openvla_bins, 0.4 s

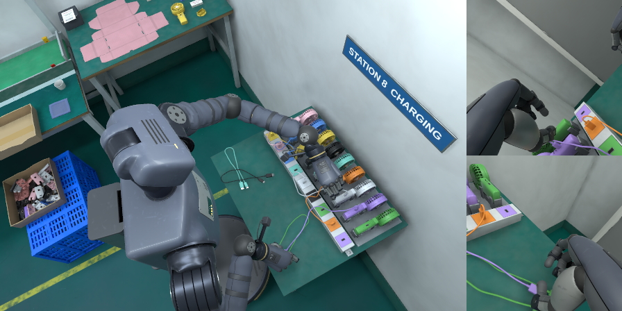R 193 349 1097, 33 13 93, 82 46 -36, 13, tips 18 27 106, 17 66 108, 7 44 74, -10 41 66, -21 40 59. L 344 134 1050, 45 70 55, -13 -56 82, 8, tips 15 -31 124, 15 -64 125, 7 -44 74, -10 -40 66, -21 -39 60. Base. Camera 1224, -14 -45 -88

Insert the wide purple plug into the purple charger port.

120 137 141 125 138 163 34 128 128 128 128 128 128 128 128 128 128 128 128 128 128 128 99 123 136 103 172 156 21 128 128 128 128 128 128 128 128 128 128 128 128 128 128 128 128 128 128
